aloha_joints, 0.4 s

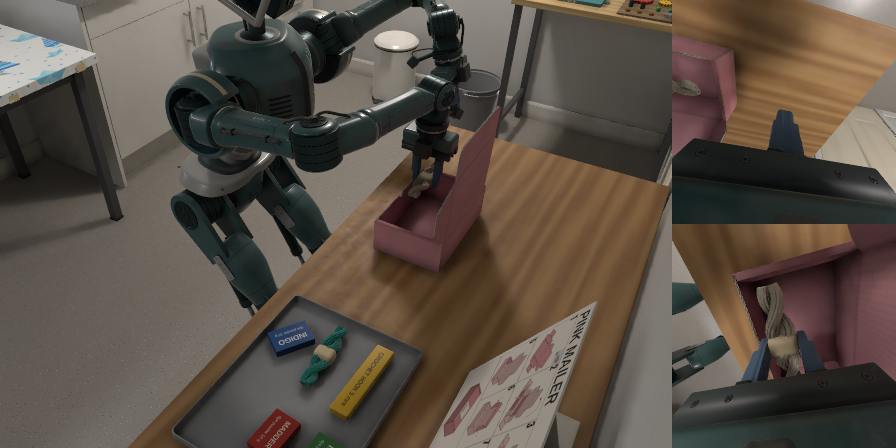R joints 100 9 -92 84 -80 90 -16, 454 26 915, 0 0 -100, 100 0 0, 36. L joints 127 60 -111 121 98 -83 58, 422 246 974, 26 0 -96, 0 100 0, 0. Torso joints 292. Base. Camera 872 -1025 1682, -41 66 -63, 85 53 0
[2.210, 1.050, -1.938, 2.111, 1.706, -1.445, 1.020, 0.00, 1.740, 0.158, -1.613, 1.461, -1.400, 1.573, -0.274, 0.33, 0.292, 0.000, 0.000, 0.000]

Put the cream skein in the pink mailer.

[2.210, 1.050, -1.938, 2.111, 1.706, -1.445, 1.020, 0.00, 1.675, 0.159, -1.659, 1.481, -1.459, 1.510, -0.261, 0.28, 0.292, 0.000, 0.000, 0.000]
